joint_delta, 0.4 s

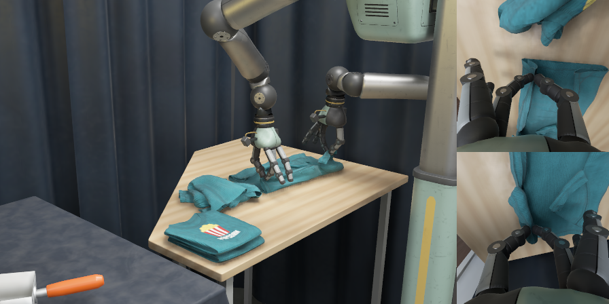R joints -18 7 -15 114 36 -89 -10, 356 -220 833, 8 -2 -100, 98 -16 9, 0, tips 0 -12 145, 23 86 142, 0 5 148, -23 80 144. L joints 67 12 -115 82 -60 -15 -26, 406 53 802, -8 2 -100, 99 -11 -8, 0, tips 0 11 144, 23 -89 140, 0 -5 148, -23 -78 145. Torso joints 895. Base. Camera -560 1345 1353, 63 -73 -29, -76 -66 1

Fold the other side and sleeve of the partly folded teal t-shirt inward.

R567429589412396518346500t500529483i500496502m500458468r500498501 L499480501439499534468501t500474486i500500500m500540469r500500500 B500500500
